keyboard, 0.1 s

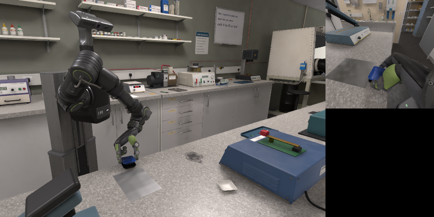R -133 374 663, 30 76 -57, -90 2 -44, 32, tips 17 18 113, 17 81 113, 6 50 66, -12 47 59, -26 45 54. Camera 406, 0 26 97, 100 0 0

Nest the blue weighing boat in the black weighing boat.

> f2 x15
